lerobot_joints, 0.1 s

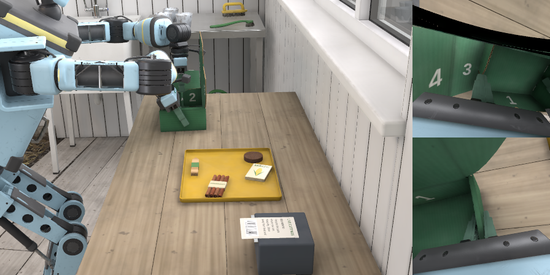R joints 122 24 -103 112 57 -83 103, 527 -80 34, 46 -8 -89, -18 -98 -1, 12. L joints 114 34 -81 88 89 -89 43, 568 154 73, -2 -14 -99, -19 -97 14, 0. Torso joints 331. Base. Camera 205 -1667 669, 22 89 -40, 97 -25 -3
{"right_j1.pos": 121.5, "right_j2.pos": 24.2, "right_j3.pos": -102.6, "right_j4.pos": 111.5, "right_j5.pos": 57.2, "right_j6.pos": -83.2, "right_j7.pos": 103.2, "right_grip.pos": 11, "left_j1.pos": 114.4, "left_j2.pos": 33.8, "left_j3.pos": -81.0, "left_j4.pos": 88.2, "left_j5.pos": 88.9, "left_j6.pos": -88.8, "left_j7.pos": 42.8, "left_grip.pos": 0, "t1.pos": 330.7, "forward.pos": 0.0, "left.pos": 0.0, "turn_left.pos": 0.0}

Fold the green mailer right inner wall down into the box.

{"right_j1.pos": 120.2, "right_j2.pos": 24.0, "right_j3.pos": -103.4, "right_j4.pos": 110.2, "right_j5.pos": 56.4, "right_j6.pos": -82.3, "right_j7.pos": 102.5, "right_grip.pos": 6, "left_j1.pos": 113.9, "left_j2.pos": 33.4, "left_j3.pos": -81.4, "left_j4.pos": 87.3, "left_j5.pos": 88.6, "left_j6.pos": -88.7, "left_j7.pos": 42.4, "left_grip.pos": 0, "t1.pos": 330.3, "forward.pos": 0.0, "left.pos": 0.1, "turn_left.pos": 0.0}
